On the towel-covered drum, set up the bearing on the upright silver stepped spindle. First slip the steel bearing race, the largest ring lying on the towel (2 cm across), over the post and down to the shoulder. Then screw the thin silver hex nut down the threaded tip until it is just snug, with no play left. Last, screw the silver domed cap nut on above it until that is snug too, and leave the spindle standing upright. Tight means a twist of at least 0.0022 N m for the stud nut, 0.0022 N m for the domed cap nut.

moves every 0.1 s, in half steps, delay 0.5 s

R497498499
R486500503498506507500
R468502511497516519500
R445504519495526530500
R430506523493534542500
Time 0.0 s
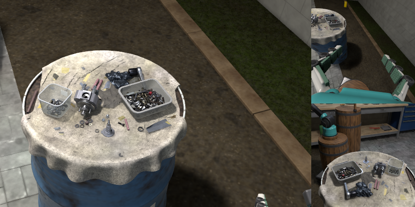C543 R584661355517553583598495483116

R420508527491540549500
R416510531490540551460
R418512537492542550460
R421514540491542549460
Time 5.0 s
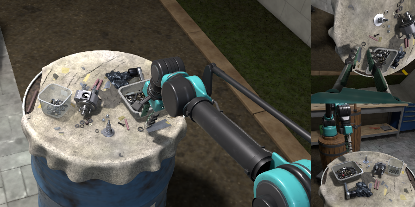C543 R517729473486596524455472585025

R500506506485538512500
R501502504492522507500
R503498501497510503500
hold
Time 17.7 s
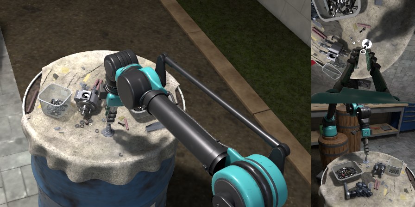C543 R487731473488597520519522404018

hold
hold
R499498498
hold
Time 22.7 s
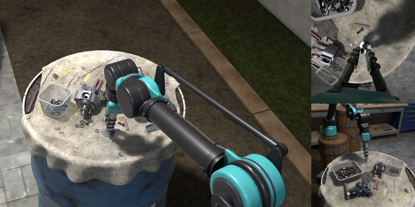C543 R487738473488597520519522404018

R501496497
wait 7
R502498499500500500510
R502498499500500500508
hold
hold
hold
hold
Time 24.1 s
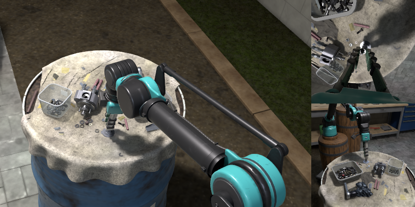C543 R487738473488597520519522404018

hold
hold
R501496497499490498504
R499496498499480496500
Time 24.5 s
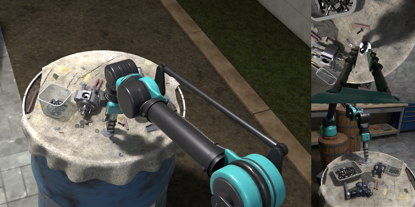C543 R487738473488597520519522404026

R500496500496472495500
R502498499495466493500
R503498501496462491500
R502498499496462491500
R502498499494464491500
R502498499494464491500
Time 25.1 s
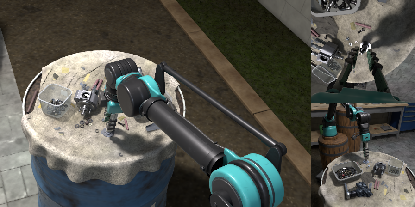C543 R487738473488598518529521407030

R500498500495462493500
R499498498495462493500
R500498500497464493500
R500498500496464491500
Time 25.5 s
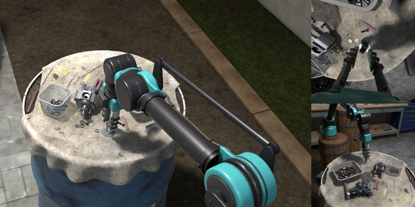C543 R487738474490599511555515418030

R502498499494464491500
R502498499495464493500
R502498499498472494500
R499498498499482496500
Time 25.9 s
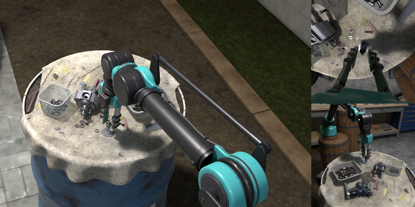C543 R487739474493600505576508436030

R499496498499490498500
hold
hold
hold
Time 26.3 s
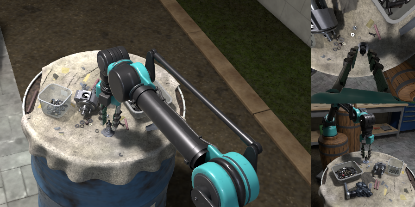C543 R487739474498600501591502458030

R501496497500500500486
hold
hold
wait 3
R501496497502500499500
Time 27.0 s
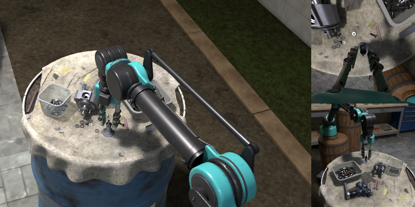C543 R487739474500600500593500464030

R501496497506500498500
R500494496511500496497
R500494496515500494500
R500494494519500493500
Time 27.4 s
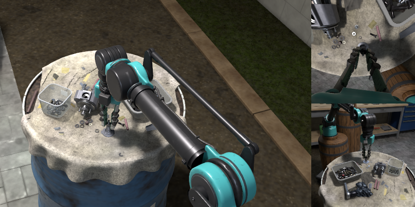C543 R487739474500600500593500464019

R500494496520500492500
R500494494520500492500
R500496494520500492500
R498496494519500493500
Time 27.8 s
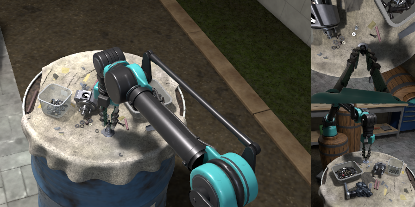C543 R487739474502600506593500464019

R500496496517500493500
R500494496515500494500
R500494496511500496500
R501496497507500497500
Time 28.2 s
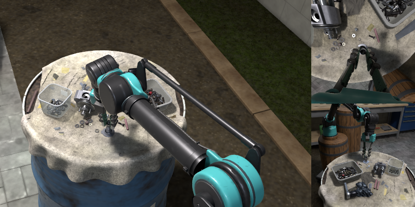C543 R487739473508598520593500464018

hold
hold
hold
hold
